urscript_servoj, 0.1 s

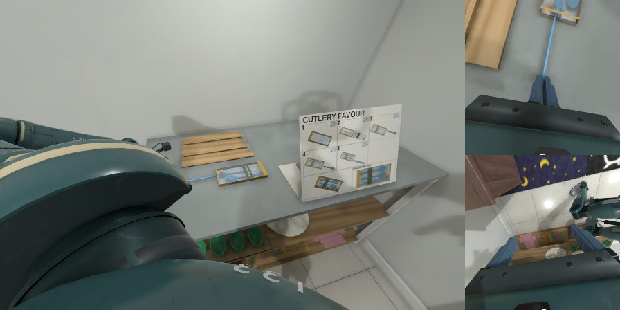R joints 12 135 -42 115 -41 53 104, 286 -481 166, 8 16 -98, -87 49 1, 107. L joints 64 125 -107 117 -48 30 -76, 222 493 20, 48 -28 -83, -51 -86 0, 5. Torso joints 329. Base. Head 45 40. Camera 89 60 487, 54 54 -64, 71 -71 0
servoj([0.2153, 2.3482, -0.7290, 2.0074, -0.7225, 0.9233, 1.8098]) # right
rq_move(6) # right
servoj([1.1122, 2.1785, -1.8600, 2.0343, -0.8461, 0.5231, -1.3199]) # left
rq_move(244) # left
set_torso([0.329])
set_base([0.000, 0.000, 0.0000])
set_head([0.7863, 0.6978])

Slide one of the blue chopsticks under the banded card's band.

servoj([1.0736, 2.1441, -1.8213, 2.0516, -0.8668, 0.4869, -1.2610]) # left
rq_move(254) # left
set_base([0.000, 0.000, 0.0002])
